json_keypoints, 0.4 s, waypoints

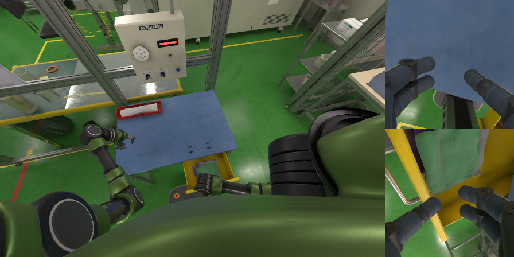R 158 -144 843, 36 -29 -89, 91 -8 40, 19, tips 0 -19 146, 12 18 147, -12 18 146. L 477 306 967, 4 0 -100, 26 -97 1, 32, tips 0 25 146, 12 -24 147, -12 -24 146. Base. Camera 94 -15 1734, 45 -11 -88, -23 -97 0
{"right": {"points": [114.8, -108.2, 949.1, 139.6, -141.9, 834.9, 175.7, -145.2, 850.6], "thumb": [0.0, -18.7, 145.6], "index": [11.5, 17.9, 146.6], "middle": [-11.5, 17.8, 146.2]}, "left": {"points": [472.7, 306.1, 1086.8, 483.8, 281.1, 967.1, 470.4, 331.2, 966.6], "thumb": [0.0, 24.9, 145.5], "index": [11.5, -23.9, 146.5], "middle": [-11.5, -24.1, 146.5]}, "base": [0.0, 0.0, 0.000]}

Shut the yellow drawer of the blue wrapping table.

{"right": {"points": [53.7, -119.3, 900.2, 75.9, -152.9, 785.5, 113.2, -153.0, 799.6], "thumb": [0.0, -18.3, 145.4], "index": [11.5, 17.4, 146.6], "middle": [-11.5, 18.1, 146.3]}, "left": {"points": [472.9, 306.4, 1086.6, 484.0, 281.4, 966.9, 470.6, 331.4, 966.5], "thumb": [0.0, 24.8, 145.6]}, "base": [-0.1, -0.1, 0.000]}
